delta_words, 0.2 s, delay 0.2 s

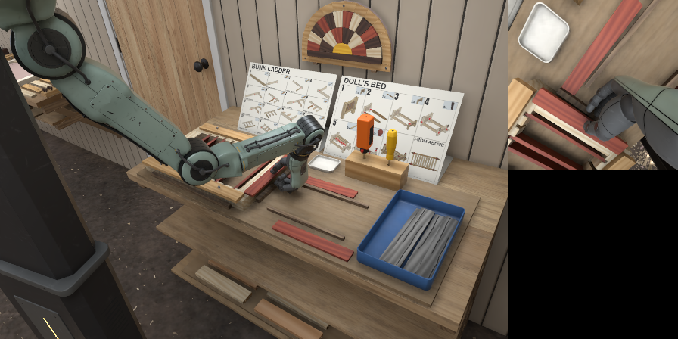R -9 759 1071, -70 48 52, 38 88 -29, 20, tips 20 36 148, 30 75 150, 8 76 150, -13 48 80. Camera 1642, -7 56 83, 99 12 0

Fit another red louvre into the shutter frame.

R left 5 away 4 tipaway 0 close 1t500500500i500500500m500500500r500500500
